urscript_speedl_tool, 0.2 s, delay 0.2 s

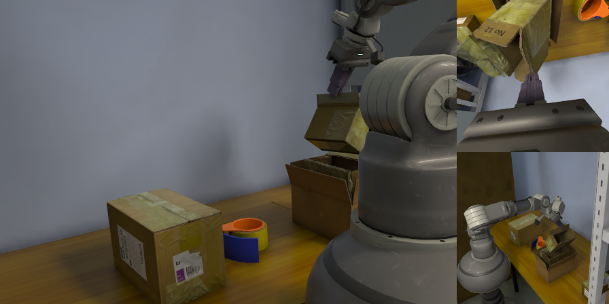R 260 64 1002, -27 85 45, -86 0 -51, 2. Camera 418, -1 20 98, 100 6 0

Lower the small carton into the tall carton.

speedl(in_tool([0.003, -0.005, -0.001, 0.00, 0.00, 0.00]), a=5)
rq_move(255)
